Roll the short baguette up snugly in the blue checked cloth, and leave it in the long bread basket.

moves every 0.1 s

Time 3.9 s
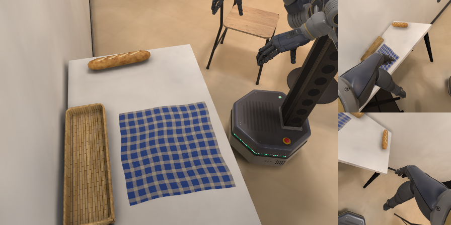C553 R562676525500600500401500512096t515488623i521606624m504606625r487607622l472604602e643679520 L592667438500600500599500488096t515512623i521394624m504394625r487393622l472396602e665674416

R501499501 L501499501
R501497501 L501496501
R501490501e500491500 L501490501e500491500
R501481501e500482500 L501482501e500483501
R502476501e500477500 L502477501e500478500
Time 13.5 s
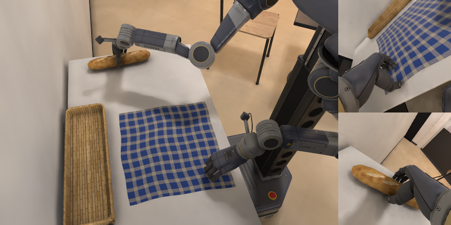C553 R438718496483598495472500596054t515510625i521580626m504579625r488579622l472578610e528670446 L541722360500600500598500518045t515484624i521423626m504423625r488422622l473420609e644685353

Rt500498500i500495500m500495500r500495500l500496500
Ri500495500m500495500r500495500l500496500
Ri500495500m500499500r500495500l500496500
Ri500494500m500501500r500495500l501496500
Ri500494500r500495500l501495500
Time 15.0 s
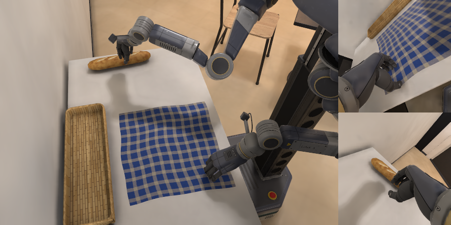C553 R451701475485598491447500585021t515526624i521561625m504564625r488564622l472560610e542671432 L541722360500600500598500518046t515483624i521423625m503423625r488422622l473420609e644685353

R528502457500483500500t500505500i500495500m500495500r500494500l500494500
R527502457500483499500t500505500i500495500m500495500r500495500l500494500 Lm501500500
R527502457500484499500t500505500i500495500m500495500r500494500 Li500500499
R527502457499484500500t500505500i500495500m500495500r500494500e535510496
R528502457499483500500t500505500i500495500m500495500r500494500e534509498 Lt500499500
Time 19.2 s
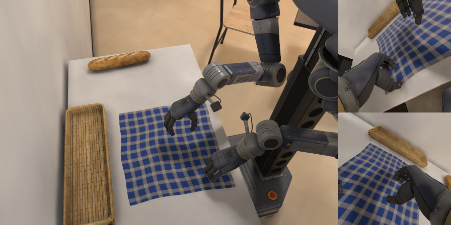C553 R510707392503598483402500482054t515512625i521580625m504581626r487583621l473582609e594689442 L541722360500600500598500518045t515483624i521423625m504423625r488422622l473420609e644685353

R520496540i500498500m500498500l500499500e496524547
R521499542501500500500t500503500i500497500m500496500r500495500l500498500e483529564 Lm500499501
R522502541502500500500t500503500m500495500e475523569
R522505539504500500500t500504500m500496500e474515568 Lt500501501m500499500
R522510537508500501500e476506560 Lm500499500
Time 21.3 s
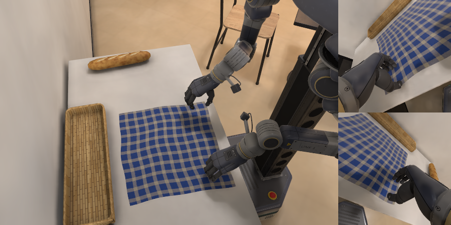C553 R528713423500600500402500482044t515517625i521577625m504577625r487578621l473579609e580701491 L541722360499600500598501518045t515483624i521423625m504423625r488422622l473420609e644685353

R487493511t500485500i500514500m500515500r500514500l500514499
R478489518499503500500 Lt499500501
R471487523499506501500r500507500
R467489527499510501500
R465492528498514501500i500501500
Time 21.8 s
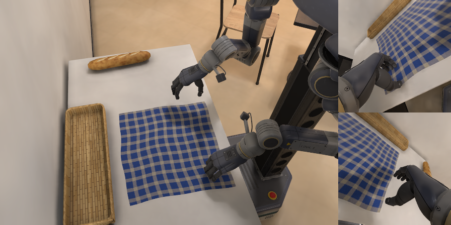C553 R515707433500600499400500491073t515502625i521591625m504591625r487592621l472593608e583701485 L541722360500600500598500518045t515483625i521424625m504423625r488422622l473420609e643685353

R465495527498517502500 Lt500500499
R466496527499518502500
R466495528499518502500 Lt500501499
R466495528498518502500
R466496528498519502500 Li500499500
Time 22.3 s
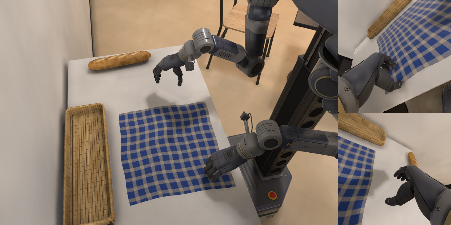C553 R495705448496600496403498524074t515502625i521591625m504591625r487592621l472593608e581701467 L541722360500600500598500518045t515483624i521424625m504423625r488422622l473420609e644685353

R466496528498519502500e484489458
R466495527498518502500
R466495527499518502500
R466495527499518502500 Lm500501500
R466496527498518502500
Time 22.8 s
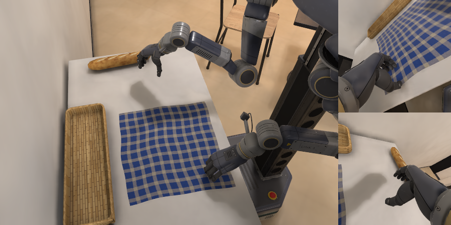C553 R476703464492600494417497556074t515502625i521591625m504592625r487592621l472593608e568693447 L541722360500600500598500518045t515484624i521424625m504423625r488422622l473420609e644685353

R466496527498519502500 Lt500499501
R466495527498519502500
R466495527498518502500 Lm500500501
R466495527499518502500 Li500499500m500499500
R466495527499518502500
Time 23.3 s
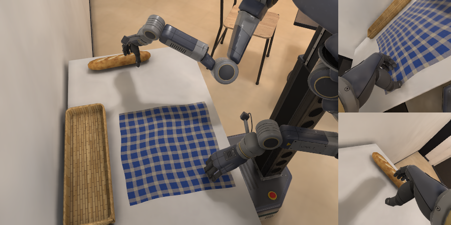C553 R456700479488599494442498582074t515502625i521591625m504592625r487592621l472593608e547682440 L541722360500600500598500518045t515483625i521423625m504424625r488422622l473420609e644685353

R466495527498518502500 Li500501500
R468496526498518502500 Li500501500
R471496523499516502500
R478496518499512502500 Lt501500500
R487497512499508501500
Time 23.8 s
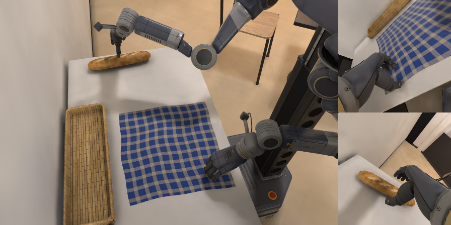C553 R439698492484599495470500595074t515502625i521591625m504592625r487592621l472593608e528669445 L541722360500600500598500518045t515483625i521423625m504423625r488422622l473420609e644685353

R494498505
hold
hold
Lt501500499
R501501501
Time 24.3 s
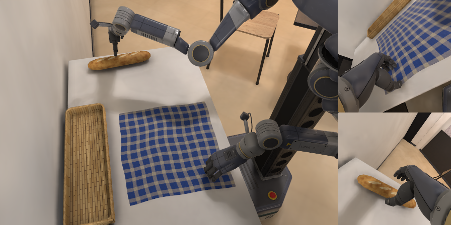C553 R437698493483598495473500596074t515502625i521591625m504592625r487592621l472593608e526668446 L541722360500600500598500518045t515483624i521423625m504423625r488422622l473420609e644685353

R501507502
R501515503 Li500499500
R501527504e504508503 Lt499500500
R502536505e506510505
R501536503e506511507
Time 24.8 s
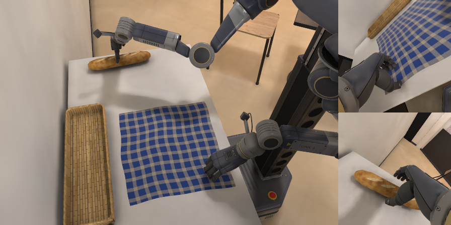C553 R437709494483598495473500596074t515502625i521591625m504592625r487592621l472593608e528672448 L541722360500600500598500518045t515483624i521423625m504423625r488422622l473420609e644685353

R501530502t500503500i500496500m500496500r500495500l500493501e504509506 Lt500500501
R501519501t500504500i500495500m500495500l500491501 Lm500500501
R501510500t500504500i500495500m500495500r500495500l500492501
Rt500504500i500495500m500495500r500495500l500494500
R501500500t500504500i500495500m500495500r500495500l500494500
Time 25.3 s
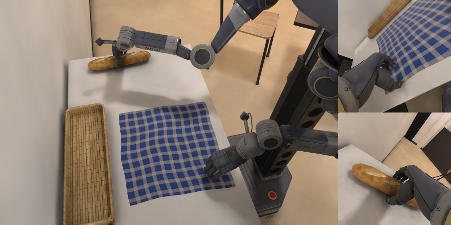C553 R437719495483598495473500596064t515506625i521585625m504586625r487585621l472583609e530675450 L541722360500600500598500518045t515483625i521423625m504423626r488422622l473420609e644685353

Rt500504500i500495500m500495500r500495500l500495500
Rt500504500i500495500m500495500r500495500l500494500 Lt500501500i500501500
Rt500504500i500495500m500495500r500495500l500494500
Rt500504500i500495500m500495500r500495500l500494500
Rt500499500i500495500m500495500r500495500l500499500
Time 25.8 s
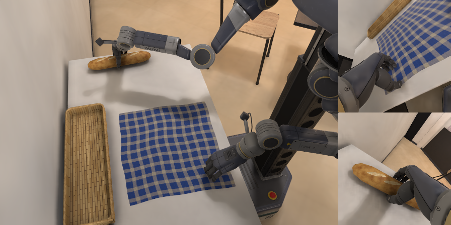C553 R437719495483598495473500596050t515511625i521577625m504577625r487577621l472574609e530675450 L541722360500600500598500518045t515483625i521424625m504423626r488422622l473420609e644685353

Rt500499500i500495500m500495500r500495500
R501498500i500498500m500495500r500495500
R501493500i500501500m500495500r500495500
R501485500i500501500m500495500r500495500
R503475496t500507500i500497500m500500499r500499500l500499500 Lm500500499
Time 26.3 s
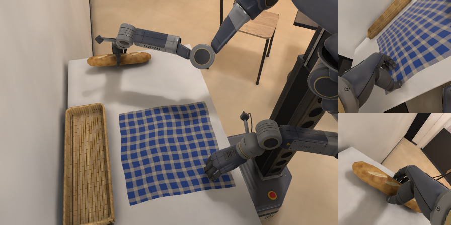C553 R438715495483598495473500596050t515508625i521575626m504571626r487570622l472574609e529674450 L541722360500600500598500518045t515483625i521424625m504423625r488422622l473420609e644685353

R506468492t500513499i500493499m500500499r500499500 Lt500501499
R507472491t500517498i500492498m500499499r500498500
R507480491t500514498m500497499r500497499l500499500
R504489495t500514499i500491499m500494499
Rt499513499r501496499 Lt500499501m500500501
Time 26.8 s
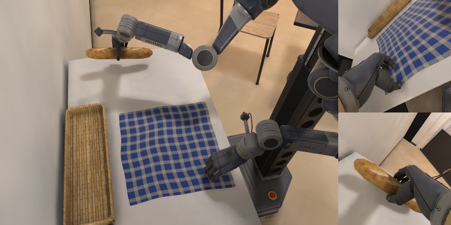C553 R440704490483598495473500596045t516512624i521573625m504572625r487571622l472573609e530672445 L541722360500600500598500518046t515484624i521423625m504423625r488422622l473420609e644685353

R501499501r501497499l500499500 Lt500497500i500501500r500506500l500506500
Rt499514498m500496499 Lt501492500i500504500m500501500
R502499499 Lm500502500r500505500l500505500
R505498494500498500500 Lt500496500r500503500l500503500
R510497486501494500500 Li500503500m500502500r500503500l500503500
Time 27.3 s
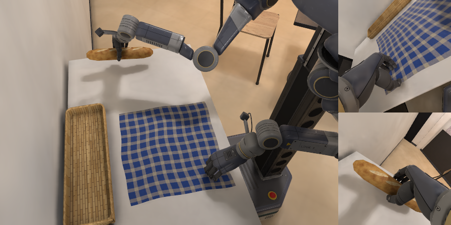C553 R441704489483598495470500595044t515512624i521572626m504571625r488571622l472572609e531672445 L541722360500600500598500518037t516477624i521426625m504425625r488429622l473427609e644685353

R517496474501489499500 Lr500503500l500503500
R523494464501486499500e528511484 Lt500501500m500501500
R526493459501484499500e533512484 Lm500501500r500502500l500502500
R528494457501482499500e534514488 Lm500501500
R528496457502482499500e533515492
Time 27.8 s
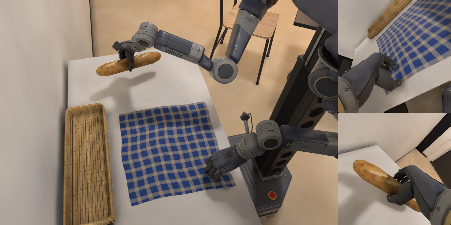C553 R453702470486599493447499585044t515512624i521572626m504571625r488571622l472572609e547679437 L541722360500600500598500518036t515478624i521427625m504427625r488432622l472430609e644685353

R528497457502482499500e532513496
R528499456501482498500e531512499
R528502456501482498500e529512501
R527503456501482499500e528511503
R527503456501482499500
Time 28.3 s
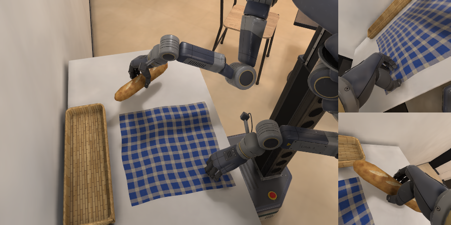C553 R470702442491599492419497558044t515512624i521572626m504571625r488571622l472572609e565687437 L541722360500600500598500518036t515478624i521428625m504427625r488433622l472430609e644685353

R528503457501482499500
R528503457501483498500
R528502456502482498500
R527502456501482499500
R527502456501482499500
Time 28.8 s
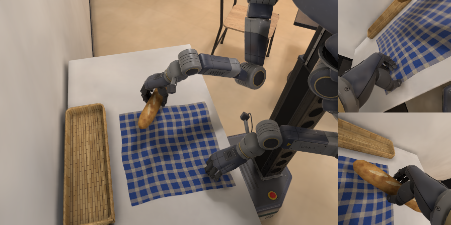C553 R485704418495600493404498527044t515512624i521572626m504571625r488571622l472572609e576691442 L541722360500600500598500518036t516478624i521428625m504427625r488433622l472430609e644685353

R528503456501482499500e513501500
R528503457501482499500
R528502456501482499500
R527503457502483499500
R526505459501483499500
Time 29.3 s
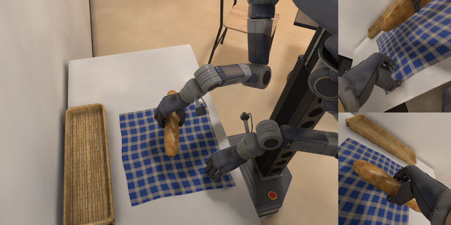C553 R500706393499600496400499493044t515512624i521572626m504571625r488571621l472572609e581691441 L541722360500600500598500518036t516478624i521428625m504427625r488433622l472430609e644685353

R522512466501486499500
R516520475501490499500
R509526487500494499500
R504527496e504505510
R501519501e504503507
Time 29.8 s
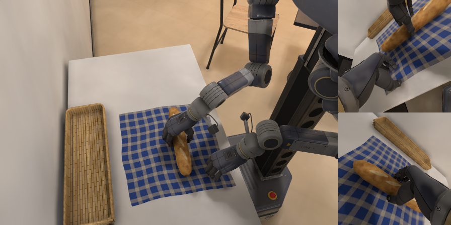C553 R506718383501600497402501480044t515512624i521572626m504571625r488571621l472572609e583692444 L541722360500600500598500518036t516478624i521428625m504427625r488433622l472430609e644685353

R501510501t500511500i500495499m501497500r500498500l500499500
R501505501t500504500i500498500m500499500r500499500l500499500
R501504501t500499500i500501500m500501500r500501500l500501500
Rt500497500i500502500m500502500r500502500l500503500
Rt500496500i500504500m500504500r500504500l500505500
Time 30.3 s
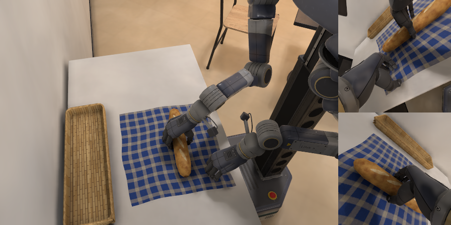C553 R506721383501600497402501480048t515510624i521573626m504573625r488572622l472573609e583693445 L541722360500600500598500518036t516478624i521428625m504427625r488433622l472430609e644685353

Rt500495500i500505500m500505500r500505500l500505500
Rt500490500i500515500m500515500r500514500l500516500
Rt500492500i500515500m500515500r500515500l500516499
R501500501t500498500r500513500
hold
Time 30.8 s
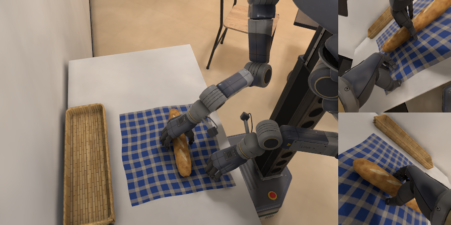C553 R506721383501600497402501480073t515501624i521590626m504589625r488589622l472591609e583693445 L541722360500600500598500518036t516478624i521428625m504427625r488433622l472430609e644685353

R501496501r500502500
R501488501
R502480504
R504474510
R509476518t500509500i500493500m500492500r500492500l500492500
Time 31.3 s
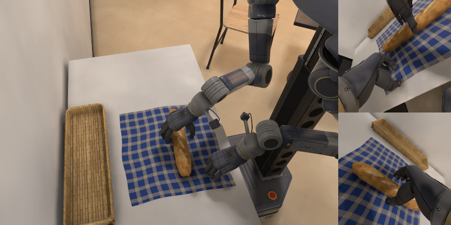C553 R507713385501600497402500480072t515503624i521591626m504590625r488591622l473590609e583692444 L541722360500600500598500518036t516478624i521428625m504427625r488433622l472430609e644685353

R515483529t500512500i500490500m500488500r500489500l500489500
R519490538t500512500i500490500m500489500r500489500
R521493542t500504500i500496500m500495500r500495500
R522496542t500503500i500495500m500497500r500497500
R523500541501500500500t500501500i500498500
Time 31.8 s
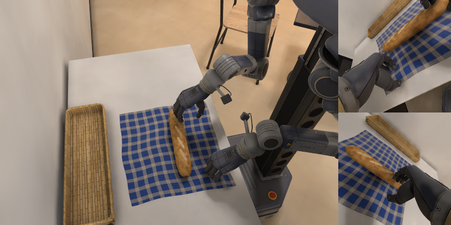C553 R517707404501600496402500480048t515515624i521580626m504578625r488579622l473579609e586699461 L541722360500600500598500518036t516478624i521428625m504427625r488433622l472430609e644685353

R522505539t500506499i500496499m500497499
R521511537502501500500t500501500m500499500
R518513530503502500500i500499500m500501500
R513510521
R508506512m500501500
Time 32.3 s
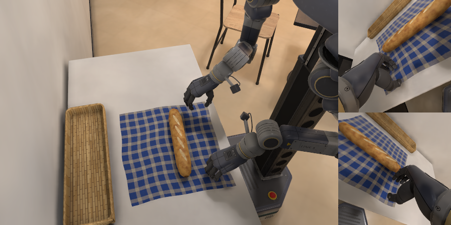C553 R527712422500600499402500482044t515517624i521576625m504577625r488578622l473579609e580701489 L541722360500600500598500518036t516478624i521428625m504427625r488433622l472430609e644685353

hold
hold
hold
hold
R501506501e502500502
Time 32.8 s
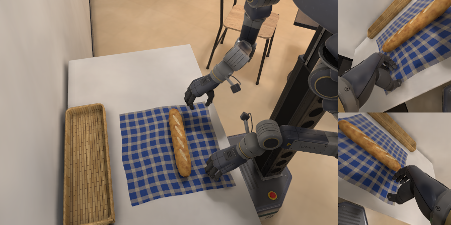C553 R528713423500600499402500482045t515517624i521576626m504577625r488578622l473579609e580701491 L541722360500600500598500518036t516478624i521428625m504427625r488433622l472430609e644685353

R501512501e501499507 Lr500497500l500498500
R501515501e498498511 Lt499501500i500499500r500495500l500495500
R501517500 Lr500494500l500495500
R501515500
R501511500 L501502500
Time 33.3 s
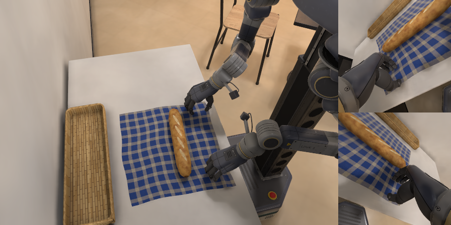C553 R528721423500600500402500482045t515517624i521576626m504577625r488578622l473579609e579700496 L541722360500600500598500518036t515479624i521428625m504427625r488427622l472425609e644685353

R500508501 Lt500501501l500499500
R500505501t500504500i500495500m500496500r500495500l500495500 Lt500497501i500503501m500504501r500504500l500504500
R500502500t500505500i500495500m500495500l500494500 L500502500t500496500i500504500m500504500r500505500
R498503500i500495500r500494500l500494500 L499502500t500495500i500505500m500505500r500505500l500505500
R497503500t500505500i500494500m500495500r500494500l500495500 L498502500t500495500i500506500m500506500r500505500l500505500
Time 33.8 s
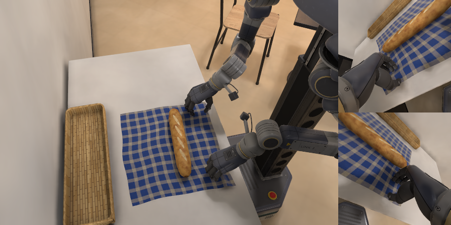C553 R528722423500600499402500482038t515519624i521572626m504573625r488573622l473574609e579700497 L541722360500600500598500518030t515476624i521431625m504431625r488431622l472429609e643686353

R497503500i500494500m500495500r500494500l500495500 L498502499t500495500r500505500l500505500
R497503501t500505500i500494500m500495500r500494500l500495500 L498502499t500495500i500506500m500505500r500505500l500506500
R498503501t501505500i500494500m500495500r500494500l500495500 L498502500t500495500i500507500m500506500r500505500l500506500
R498503500t500506500i500494500m500495500r500494500l500495500 L498502500t500495500i500507500m500506500r500505500l500506500
R498503500t500506500i500493500m500495500r500494500l500495500 L498502500t500495500i500507500m500506500r500505500l500506500
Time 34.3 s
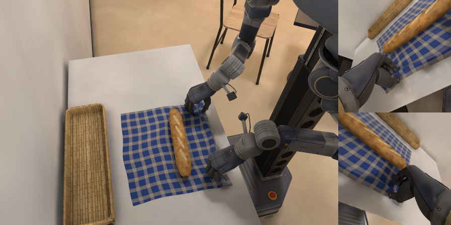C553 R526722422500600499402500482025t515524625i521563626m504564625r488562622l473565609e580700496 L540722359499600500598501518014t515469625i521439626m504441626r488439622l472439609e642687354

R498503501t500506500i500493500m500495500r500494500l500496500 L498503500t500495500i500507500m500506500r500505500l500506500
R498503501t500507499i500493499m500495500r500494500l500496500 L499503500t500495500i500508500m500506500r500505500l501506500
R498503500t500507499i500492499m500495500r500494500l500496500 L499503500t500495500i500508499m500506500r500505500l501506500
R498503500t500506500i500493500m500495500r500494499l500496500 L499503500t500494500i500509498m500506500r500505500l500506500
R497503500i500494500m500495500r500494499l500496500 L499503500t500494500i500507498m500506500r500506500l500505500
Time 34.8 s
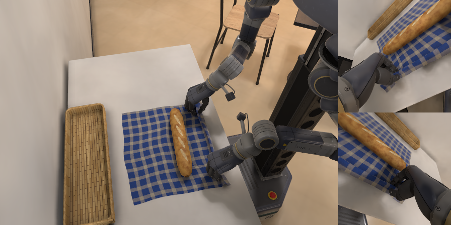C553 R525722422500600499402500482007t515532624i521553626m504556625r488553622l472559609e580700495 L538722359499600500598501518000t515463625i521449626m504450626r488447622l472449610e640688354

Rt500504500i500494499m500495500r500494500l500496500 L498502499t500493499r500506500
R498503501t500506500i500494498m500495500l500496500 L498503499m500502499r500505500
R496503501t501507500m500495500r500497500l500495500 L497503499t501487496i499507498m500503498
R496503500t500507500m500495500l500495500 L497503499t502482493i499510496m500504497
R497502500t501505498i500499500m500499499l500495500 L497502499t502481493i498511496
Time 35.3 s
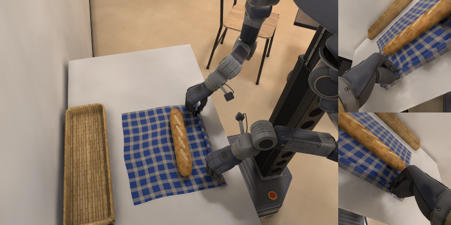C553 R524722422500600499402500482000t514536626i521549625m504549626r488547622l472551609e580701494 L537722359500600500598500518000t515461625i522449626m503452625r488453622l472451610e639689355

R497499501t501512496i499495498m500498498 L497499499m501504498
R497495501t502517494i499491497m500497498 L498494500
R498487500t502517494i499490496m501496499 L499487500m501504498e495501499
R500482501 L500482500
R500485501 L500484500
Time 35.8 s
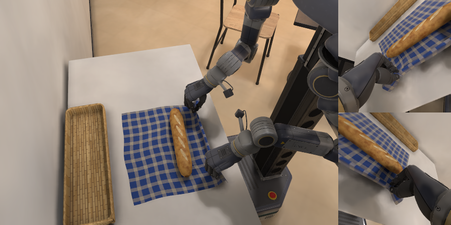C553 R523717422500600499402500482000t515538625i522550626m505548625r488547622l472549609e581701490 L536717359500600500598500518000t515461625i520449626m504452625r488453622l472451610e636690355

R500489501 L500489501
L500494501
hold
hold
R501499500
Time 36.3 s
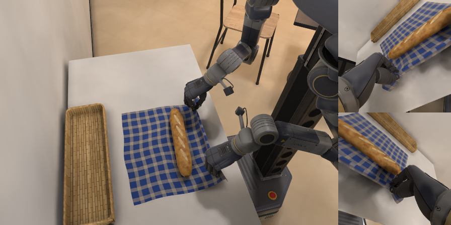C553 R522715422500600500402500482000t515538625i522550626m505548625r488547622l472549609e581701488 L536715359500600500598500518000t515461625i520449626m504452625r488453622l472451610e634692356

hold
hold
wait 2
R504500502 L504500501
R508500502 L507500502
R512499503 L509498502
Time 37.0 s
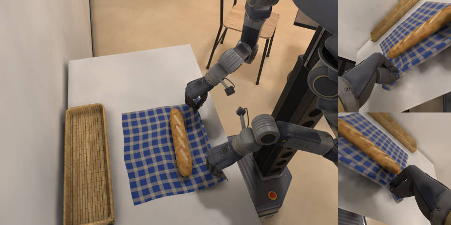C553 R524715422500600499402500482000t515538625i522550626m505548625r488547622l472549609e581701489 L537715359500600500598500518000t514461625i520449626m504452625r488453622l472451610e636691356

R513498503 L508496502
R507495502 L500491501
R498490501 L491486498
R486484498 L482483497
R479482497 L477483496
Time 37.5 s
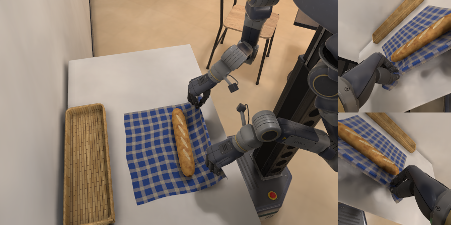C553 R524710422500600499402500482000t515538625i522550626m505548625r488547622l472549609e582701485 L535709358500600500598500518000t515461625i520449626m504452625r488453622l472451610e628695360

R479486497 L479487497e455519534
R482491498 L483491498e461512536
R485492498 L486494498e459508551
R484494497 L485497498e452501566
R477497497 L478499496
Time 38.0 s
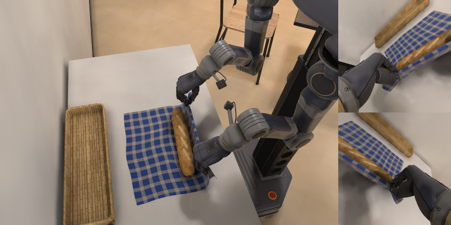C553 R514705420501600500402500482000t515538625i522550626m505548625r488547622l472549609e583701470 L524705356500600500598500518000t515461625i520449626m504452625r488453622l472451610e603701387

R472500496e498495472 L474502497
R472503495e497494474 L473503495
R475506495 L475505495
R477507496 L477506496
R478508496 L480507496
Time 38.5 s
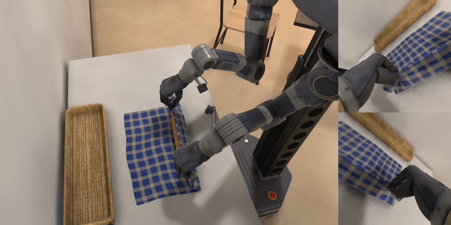C553 R499707418501600500402501482000t515538625i522550626m505548625r488547622l472549609e580698457 L510707354500600500598500518000t515461625i520449626m504452625r488453622l472451610e585696399

R480509497 L482509497
R484511498 L485511498
R489512498 L489512498
R493512499 L493511499
R497509500 L497508500
